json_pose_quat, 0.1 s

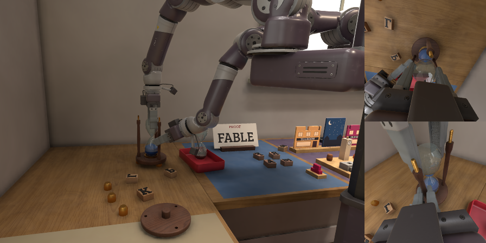R 475 249 106, 79 36 -50, 41 -91 0, 12. L 524 251 164, 0 0 -100, 92 -40 0, 55. Base. Camera -255 704 365, 77 -60 -21, -61 -79 3
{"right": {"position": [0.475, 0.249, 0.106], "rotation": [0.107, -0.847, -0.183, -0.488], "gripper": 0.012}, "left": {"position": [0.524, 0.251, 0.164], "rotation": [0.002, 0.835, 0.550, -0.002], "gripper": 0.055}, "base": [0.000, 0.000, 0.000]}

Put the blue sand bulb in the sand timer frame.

{"right": {"position": [0.476, 0.249, 0.105], "rotation": [0.108, -0.847, -0.183, -0.487], "gripper": 0.000}, "left": {"position": [0.526, 0.251, 0.163], "rotation": [0.001, 0.835, 0.550, 0.001], "gripper": 0.053}}
